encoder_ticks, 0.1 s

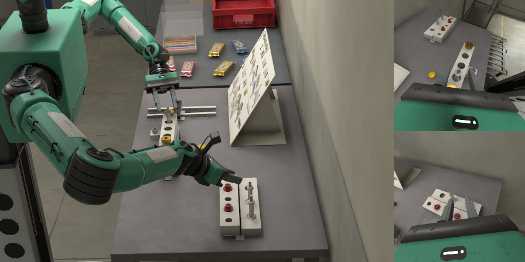R joints 93 60 -120 124 16 -33 -103, 583 -203 167, 69 41 -59, 51 -86 0, 28. L joints 38 85 -68 135 -70 28 -55, 376 211 169, 19 -79 -58, -97 -23 0, 44. Torso joints 706. Base. Camera 557 -1700 1195, -4 86 -51, 100 2 -5
3104,2733,679,3454,2226,1675,880,28,2485,3011,1276,3584,1248,2364,1423,44,706,0,0,2048

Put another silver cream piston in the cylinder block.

3008,2630,754,3443,2160,1488,1010,28,2485,3013,1278,3585,1252,2366,1421,44,706,0,0,2048
